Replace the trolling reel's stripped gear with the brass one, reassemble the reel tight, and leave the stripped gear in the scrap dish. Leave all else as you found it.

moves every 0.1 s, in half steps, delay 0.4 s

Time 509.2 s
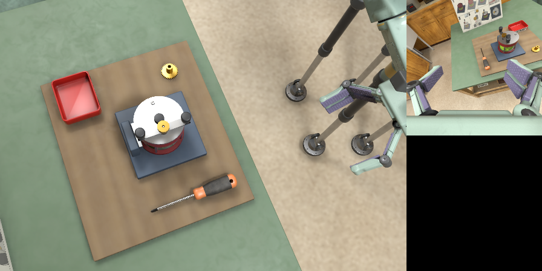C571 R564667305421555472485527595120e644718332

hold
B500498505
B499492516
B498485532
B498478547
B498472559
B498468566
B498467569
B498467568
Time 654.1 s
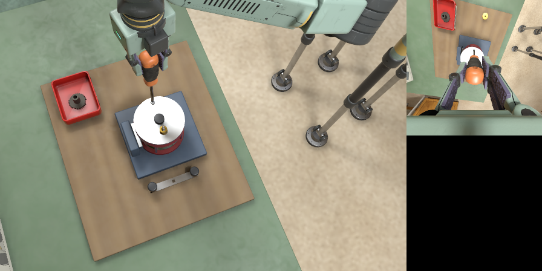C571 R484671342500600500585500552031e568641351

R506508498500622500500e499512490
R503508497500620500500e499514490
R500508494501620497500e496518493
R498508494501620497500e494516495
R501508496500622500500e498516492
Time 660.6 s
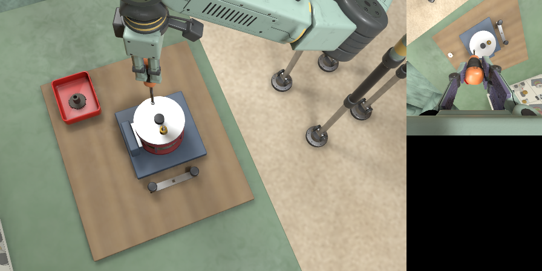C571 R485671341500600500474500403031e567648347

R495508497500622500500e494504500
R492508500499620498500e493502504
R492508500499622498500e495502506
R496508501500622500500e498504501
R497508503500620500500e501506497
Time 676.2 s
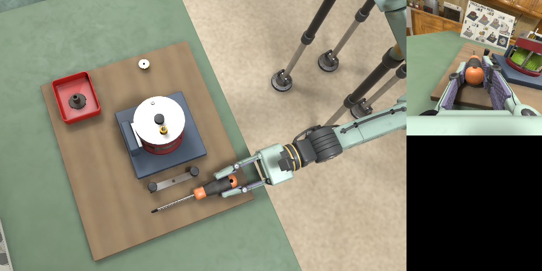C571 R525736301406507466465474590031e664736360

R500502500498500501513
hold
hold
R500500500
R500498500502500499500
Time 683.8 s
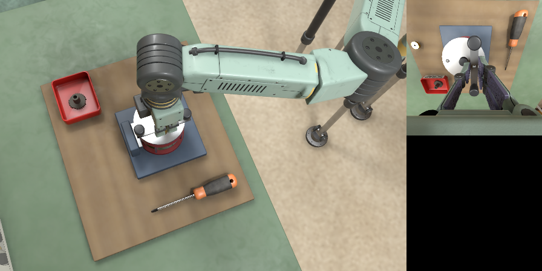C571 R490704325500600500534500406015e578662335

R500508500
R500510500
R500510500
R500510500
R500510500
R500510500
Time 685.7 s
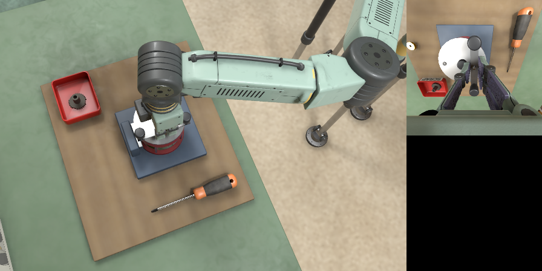C571 R490709325500600500534500406015e579665334

hold
R500488500
R500472500
R497452511501500502500
R494438529499500504511
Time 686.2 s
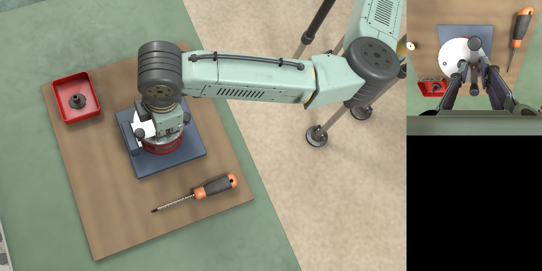C571 R490709325500600500534500406027e579665334

R488450556498500507500e503470510
R481478586497500509500e506478506
R477498601495500512500
R478502603496500514500
R478502603498500513500
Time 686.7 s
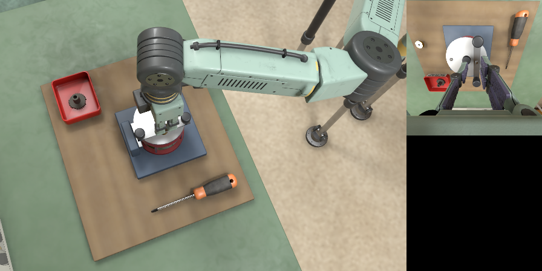C571 R490700327499600500535500406027e578661336

R478502603498500513500e486494509
R477508606498500513500e481490512
R477516600499500511503e473494515
R480542582503500501500e463510516
R484572555505500490500e456528514
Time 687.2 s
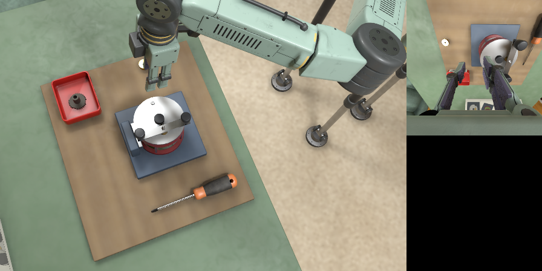C571 R484697352488599496535500406038e578658337

R489594531507500481500e454540512
R493598511507500477500
R498582501506500479500
R499560498504500486500
R499528498502500493500
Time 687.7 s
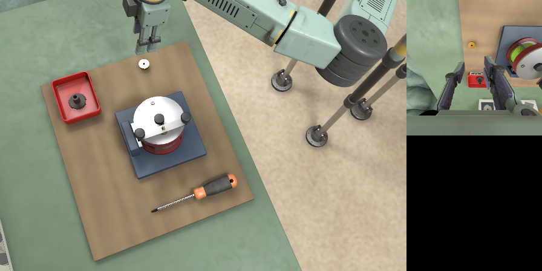C571 R479706375485599495535501406041e569660341

R500510500
hold
hold
R500514500500500500495
R500530500
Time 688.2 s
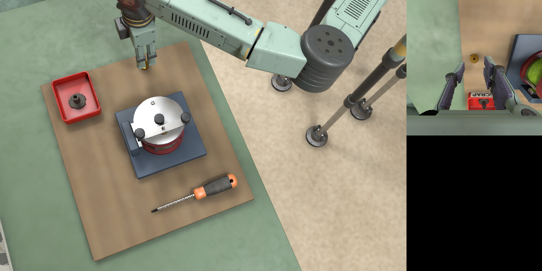C571 R478724377499600500535500406041e561669343

R500546500e501516496
R499548498
R501542497
R500532500
R500516500
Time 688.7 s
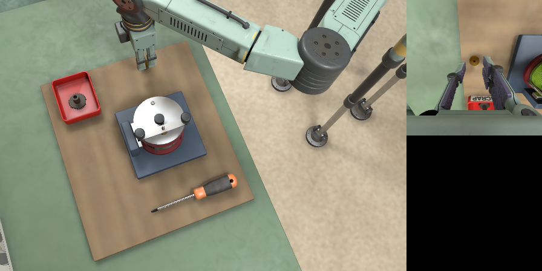C571 R478728377500600500535500406036e561671342

R500506500
R500500500
R500500500500502500483
hold
R500500500500500500500
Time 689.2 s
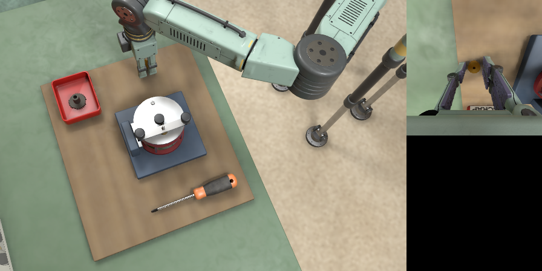C571 R478737376500600500535500406036e561675341

hold
hold
hold
R500500500500500500492
hold
hold
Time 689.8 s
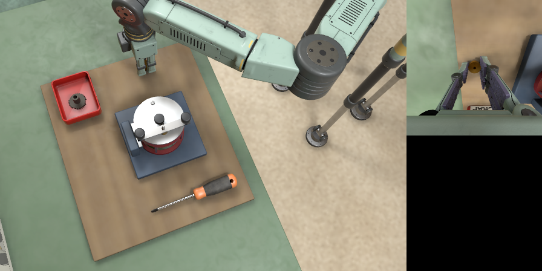C571 R478737377500600500534500406024e561675341

hold
R500500500500500500504
hold
hold
R500484500
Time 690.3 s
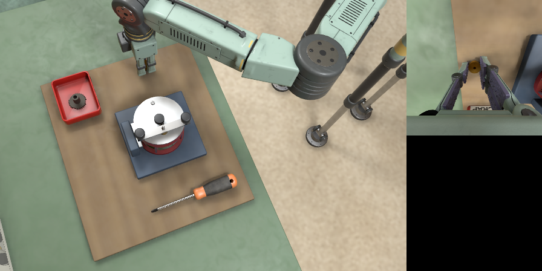C571 R478737376500600500534500406023e561675341

R500466500
R500438500e504466505
R500418500500496500500e503454510
R500408500500478500500e502450512
R501412502500458500500e500452515
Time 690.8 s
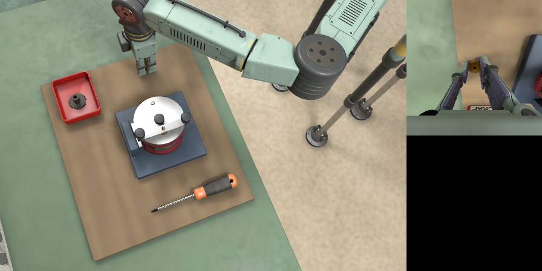C571 R478736377500600500534500406023e561675342

R500410500500432500500e501448516
R501412496500412500500e503448518
R504418478500402500500e513446515
R510438457500406500500e523456505
R516462430500418500500e533472492
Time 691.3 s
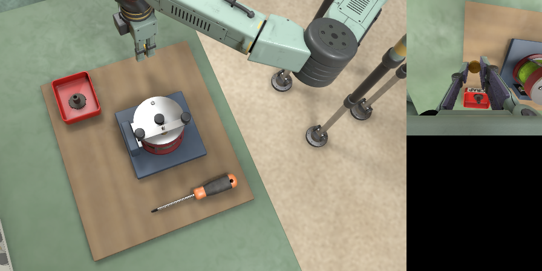C571 R478718376500600500544500410023e562664344

R522486411500430500500e538486482
R524500402500436500500e539496477
R524502402500440500500e536496480
R523502400500440500500e533496483
R523500400500440500500e529498487
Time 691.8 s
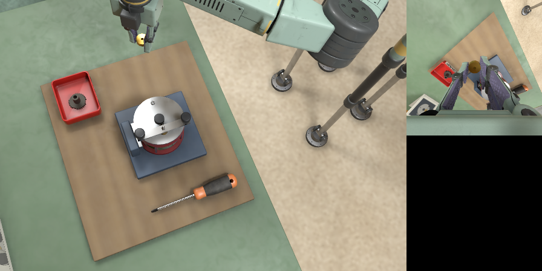C571 R480697368500600500597500475023e566652346

R523500400500440500500e526498488
R524502402498440501500
R518510425498454501500
R513522448497468499500
R505528475499484498500
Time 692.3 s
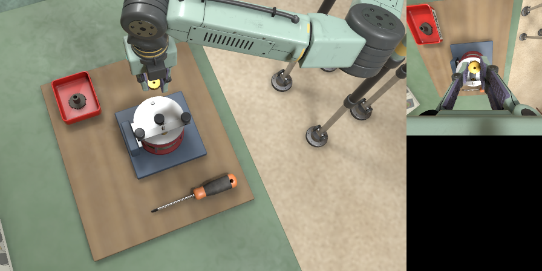C571 R486697345500600500597500526023e575651341

R501528491
R500518500
hold
hold
R500500500
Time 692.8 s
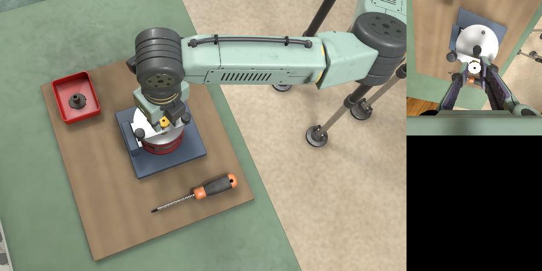C571 R490700325500600500578500563023e579653338

hold
R499502498
R499506498501500502500
R497508499
R500510500
R500510500
R500510500
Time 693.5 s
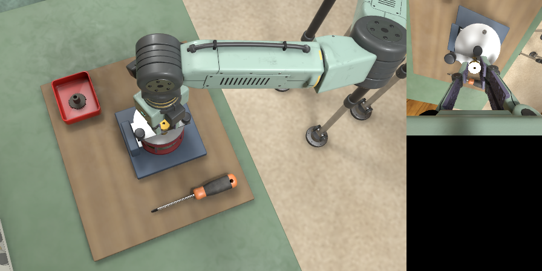C571 R490703325500600500577500563023e579654338

R500508500
R500508500e501496502
hold
R500506500
hold
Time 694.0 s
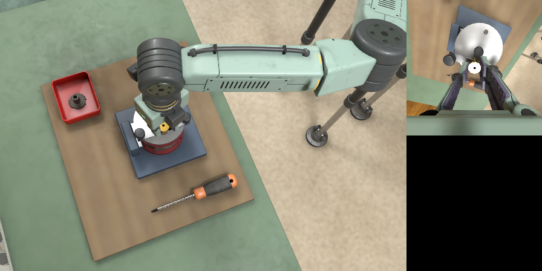C571 R490706325500600500577500564023e579656337

R500500500
hold
hold
hold
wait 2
R500502500
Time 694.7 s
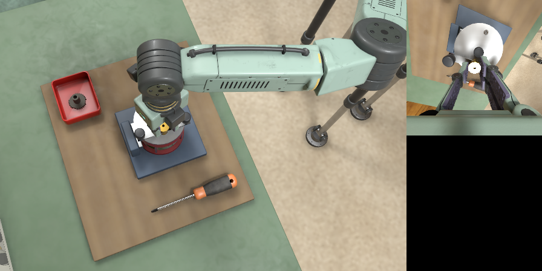C571 R490707325500600500577500563023e579655337

R500502500500508500500
R500502500500550500500
R500502500498594501500e498514494
R500502500498618501500
R500502500500620500500e498516494
R500502500500624500500
R500502500500624500500e499514496
R500502500500624500500
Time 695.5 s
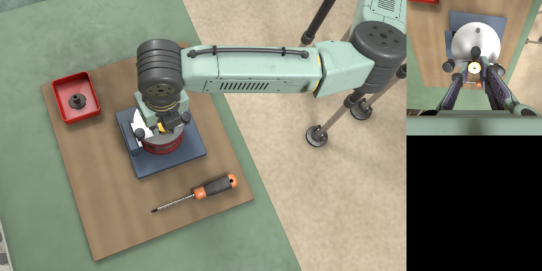C571 R490707325500600500594500533023e579657337

R500502500498624501500e499512496
R500502500500622500500
R500502500500620500500e499512496
R500502500500622500500
R500502500498622501500e499510496
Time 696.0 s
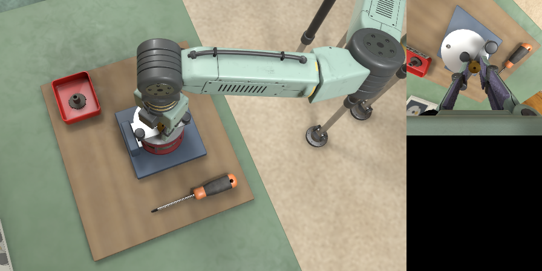C571 R490707325500600500572500431023e579661335

R500502500498622501500
R500502500500622500500e499510498
R500502500500622500500
R500502500500624500500e499508498
R499502498500622500500
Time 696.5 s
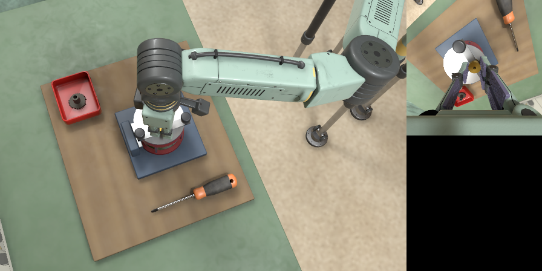C571 R490707325500600500480500402023e578665334

R499502498500624500500e502506499
R499502498500622500500
R500504500500612500500
R500502500500572500500e502502499
R500502500500528500500
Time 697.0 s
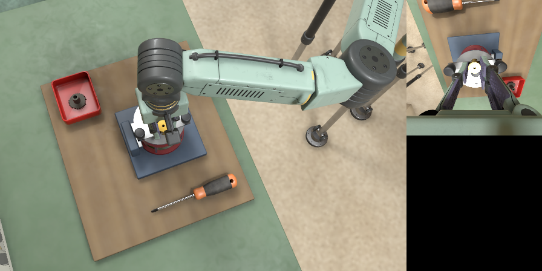C571 R490707325500600500401500485023e578667334

hold
hold
R500504500500500500510
R500504500500500500508
R500502500
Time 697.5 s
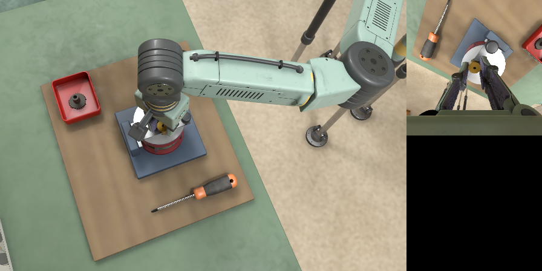C571 R490707325500600500419500558023e578668334

hold
R500498500500492500500
R500498500500450500500
R498496501500404500500e501492502
R498496501500382500500
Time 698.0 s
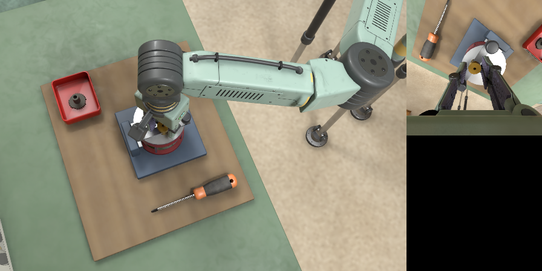C571 R490707325500600500419500559031e578669334

R500498500500378500500e501490502
R500502500500378500500
R500500500500376500500e501490502
R500500500500378500500
R500500500500378500500e503486503
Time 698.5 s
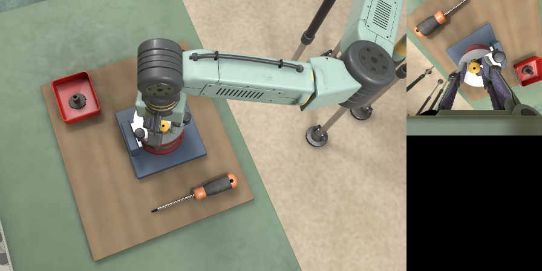C571 R490707325500600500401500516031e578667334

R500500500500376500500
R500498500500378500500e503486503
R500500500501376502500
R500500500500378500500e503486503
R500500500500380500500
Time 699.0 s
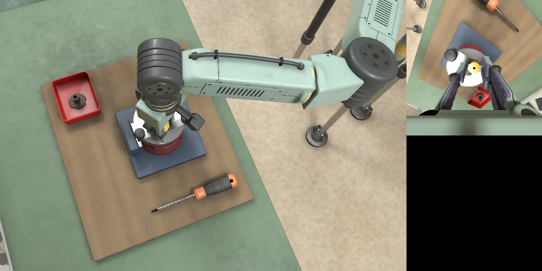C571 R490707325500600500451500413031e578665334

R500500500500380500500e504482505
R500500500501378502500
R500498500501378502500e501484504
R500500500500376500500
R499500498502378499500e502484506
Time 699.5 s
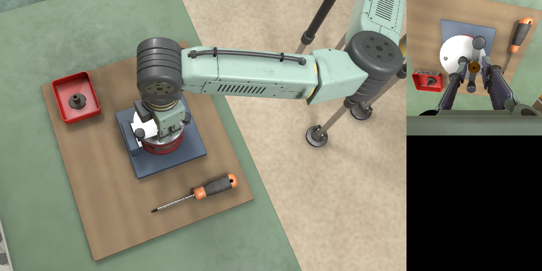C571 R490707325500600500547500412031e579662335

R500500500500380500500
R502500499500388500489e504480507
R500500500501426502500
hold
R500500500500496500500
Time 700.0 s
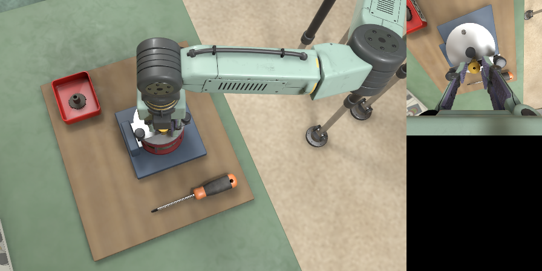C571 R490707325500600500599500514031e579658336

R500500500500500500493
hold
R500500500500510500500
R500500500500550500500
R500500500500594500500e498514494
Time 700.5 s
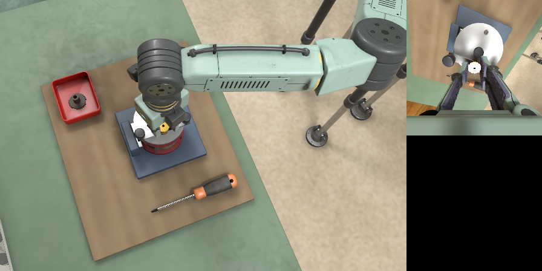C571 R490707325500600500577500564024e580655337

R500500500500618500500
R500500500500624500500e498518494
R500500500500622500500
R502500499500620500500e499512496
R502500499498622501500
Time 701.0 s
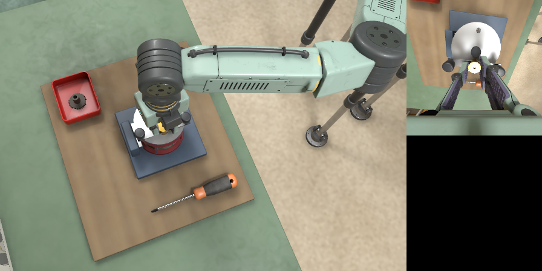C571 R490707325500600500594500535023e579657337

R502500499498624501500e499512496
R502500499500624500500
R502500499499622498500e495514497
R499500498500620500500e497508499
R499502498500622500500
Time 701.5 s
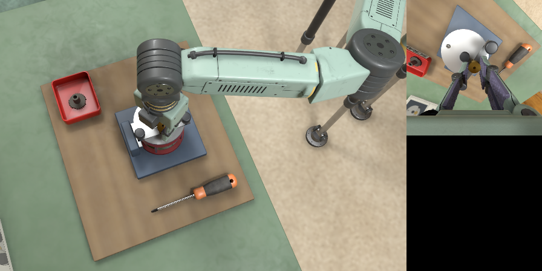C571 R490707325500600500573500431023e579661335

R499502498498624501500e495510497
R499502498498622501500
R499502498498624501500e499508498
R499502498500622500500
R499502498500624500500e497508499
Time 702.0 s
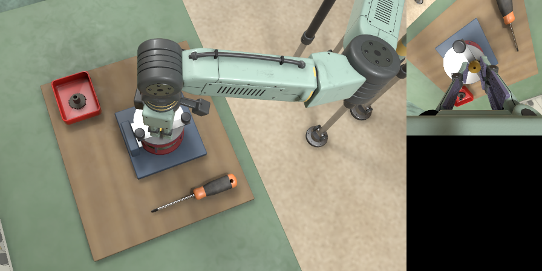C571 R490707325500600500469500405023e578665335

R499502498500624500500
R499502498498622501500e499506498
R497502499498614501500
R498502501500574500500
R498502501500530500500
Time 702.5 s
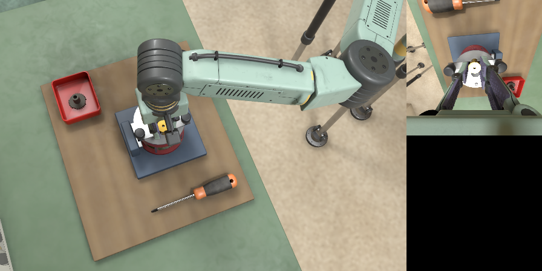C571 R490707325500600500403500474023e578667334

hold
hold
R500502500500500500510
R500502500500500500507
hold
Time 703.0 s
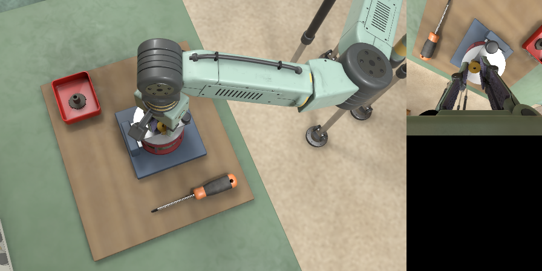C571 R490707325500600500419500558023e577669334

hold
R500498500500492500500
R498498501500450500500e505490503
R498498501501404502500
R500500500500382500500e503490501
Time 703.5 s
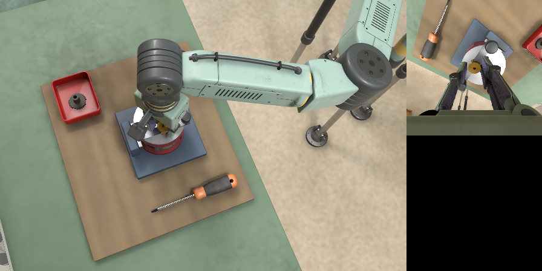C571 R490707325500600500419500559030e577669334

R500500500500378500500
R500500500500378500500e501488502
R500500500500378500500
R500500500500378500500e505488503
R500500500500378500500
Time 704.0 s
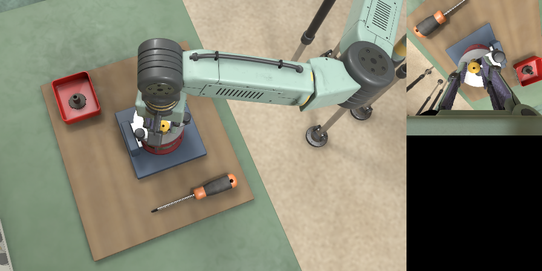C571 R490707325500600500400500505030e578668334

R500498500500380500500e503486503
R500500500501376502500
R500500500501376502500e504490501
R500500500502380499500
R499498498500380500500e499486504
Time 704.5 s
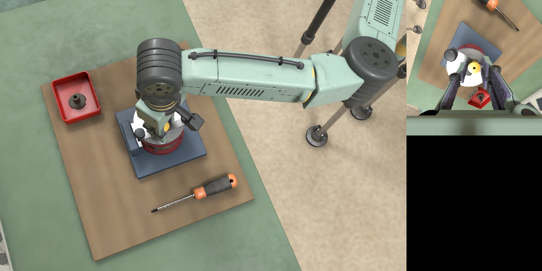C571 R490707325500600500441500419030e578665334

R500500500500378500500
R502500499500376500500e504482505
R500500500500378500500
R500500500500378500500e504482505
R500500500501376502500
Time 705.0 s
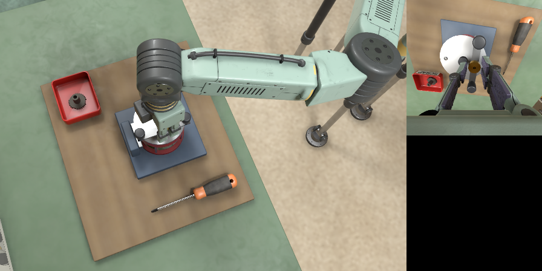C571 R490707325500600500556500417030e578662335

R502500499501378502500e504478505
R500500500500388500490
R500500500500428500500
R500500500
hold
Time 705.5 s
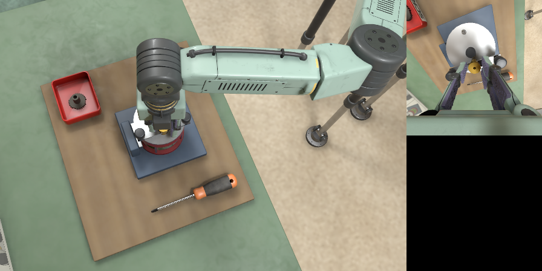C571 R490707325500600500599500514030e579658336

R500500500500500500494
hold
R500500500500508500500
R500500500500550500500
R500500500500594500500e499510496
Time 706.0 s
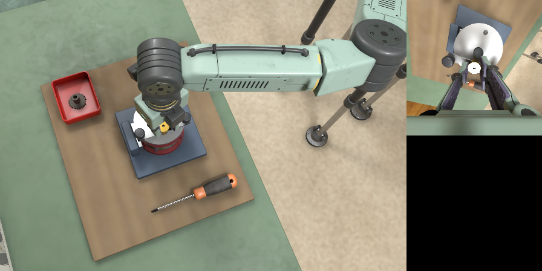C571 R490707325500600500577500563024e579656337

R500500500500618500500
R500500500500622500500e496514495
R499500498500622500500
R499500498500624500500e499514496
R500500500500620500500
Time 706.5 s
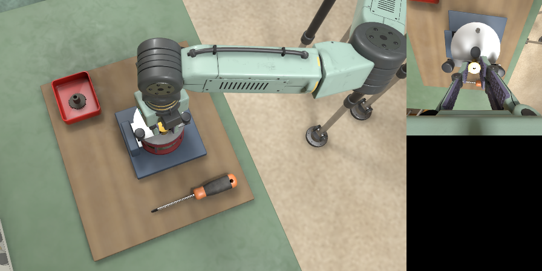C571 R490707325500600500590500544023e579657337

R500500500500620500500e497512497
R500500500500624500500
R500500500500626500500e495512497
R500500500500622500500
R500500500498622501500e499506498
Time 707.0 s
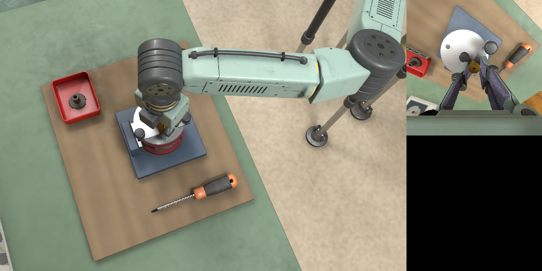C571 R490707325500600500579500439023e579662335

R500500500498624501500
R500500500500622500500e497510499
R500500500500624500500
R500500500500624500500e499508498
R500500500500622500500
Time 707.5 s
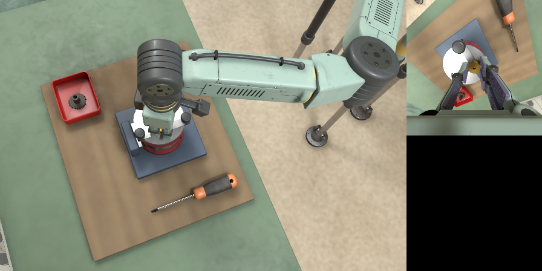C571 R490707325500600500470500405023e578665334

R500500500500624500500e502506499
R500500500500622500500
R500500500500614500500e502506499
R500500500500572500500
R500500500500530500500
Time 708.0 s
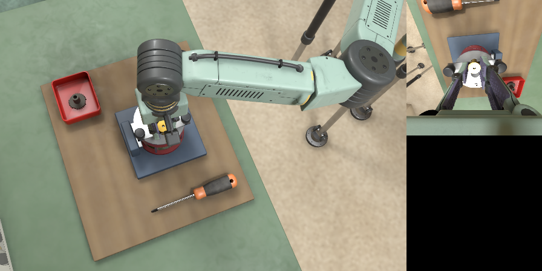C571 R490707325500600500401500485023e578668334

hold
hold
R500500500500500500510
R500500500500500500507
hold
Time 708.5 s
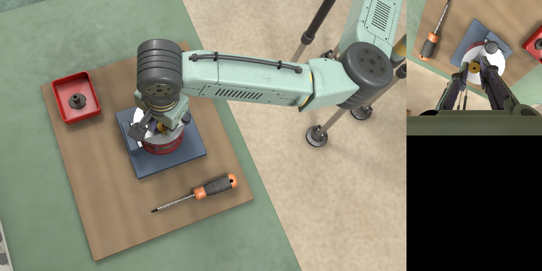C571 R490707325500600500419500558023e577669334

hold
R500500500500490500500
R500500500500450500500
R500500500500406500500e503492501
R500500500500384500500
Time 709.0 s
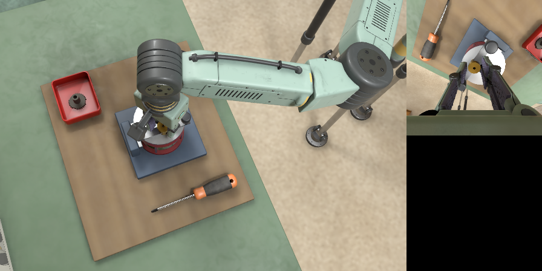C571 R490707325500600500419500559031e577669334

R500498500500376500500e507488502
R500500500500376500500
R500500500500378500500e503490501
R500500500500378500500
R500500500500380500500e501490502
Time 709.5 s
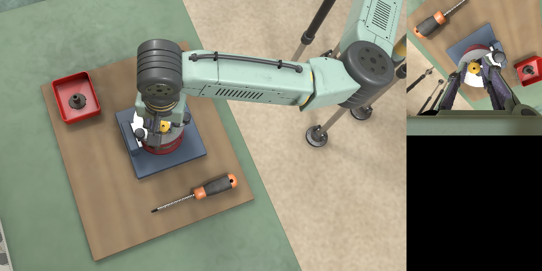C571 R490707325500600500400500506031e577668334

R500500500500380500500
R500500500500378500500e503486503
R500500500500378500500
R500500500500376500500e503488503
R500500500501376502500
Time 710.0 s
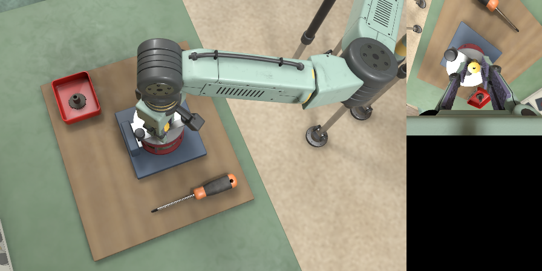C571 R490707325500600500451500413030e578665334

R500498500501378502500e505484503
R500500500500376500500
R500500500500376500500e502482506
R500500500500376500500
R502498499501378502500e503482503
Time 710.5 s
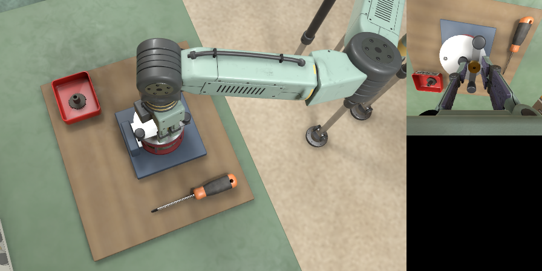C571 R490707325500600500556500417030e579663335

R500500500501376502500
R500500500500384500489e502480508
R500502500502426499500
R500500500500470500500
hold
